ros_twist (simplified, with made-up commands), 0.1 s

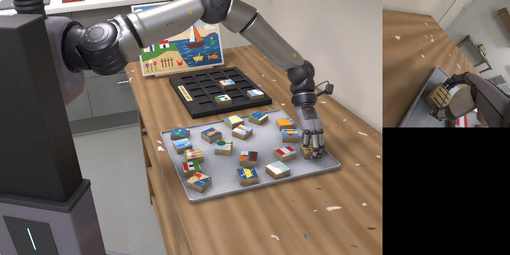R 186 -654 25, 0 0 -100, -94 -33 0, 49, tips 13 9 105, 20 70 105, 6 70 106, -8 34 55. Base. Camera -721 -599 610, 83 25 -51, 26 -96 -5

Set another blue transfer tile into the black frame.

twist: {linear: {x: 0.000, y: 0.000, z: 0.000}, angular: {x: 0.00, y: 0.00, z: 0.00}}
gripper: {position: 0.040}
thumb: {thumb_x: 0.000, thumb_y: 0.009, thumb_z: 0.000}
index: {index_x: 0.000, index_y: -0.010, index_z: 0.000}
middle: {middle_x: 0.000, middle_y: -0.009, middle_z: 0.000}
ring: {ring_x: 0.000, ring_y: 0.000, ring_z: 0.000}
cmd_vel: {linear: {x: 0.000, y: 0.000}, angular: {z: 0.00}}
